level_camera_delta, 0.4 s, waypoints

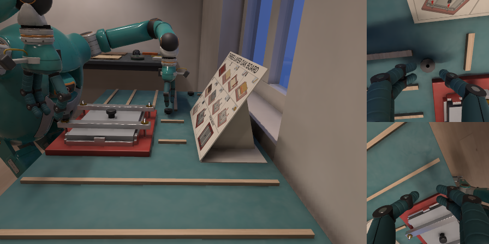R -294 194 533, 0 100 -1, -92 0 39, 32, tips 0 -25 145, 12 24 146, -12 24 146. L -51 300 1006, 0 100 -1, -11 0 -99, 42, tips 0 30 146, 12 -29 146, -12 -29 147. Base. Camera 1178, 1 36 93, 100 -4 0

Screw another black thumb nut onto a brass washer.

R500500500499499500499t500501500i500500500m500500500 L501536499500501500501t500499500i500499500m500499500 B500500500
